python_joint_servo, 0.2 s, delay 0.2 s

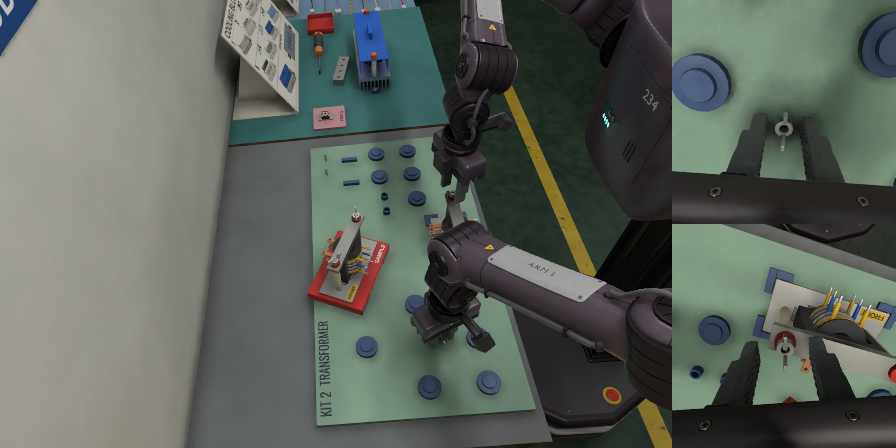R joints 117 23 -110 118 -71 18 161, 386 -54 916, 0 0 -100, -38 92 0, 40. L joints 108 44 -126 108 -63 4 85, 449 214 806, 0 0 -100, 92 39 0, 28. Torso joints 658. Base. Camera 587 587 1659, 4 -61 -79, -100 4 -9
right.servo_j([2.043, 0.405, -1.919, 2.053, -1.238, 0.312, 2.805])
right.gripper.move(0.040)
left.servo_j([1.877, 0.768, -2.204, 1.893, -1.105, 0.076, 1.479])
left.gripper.move(0.028)
torso.move(0.658)
base.move(0.000, 0.000, 0.000)

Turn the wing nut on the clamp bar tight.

right.servo_j([2.119, 0.390, -1.982, 2.068, -1.167, 0.355, 2.076])
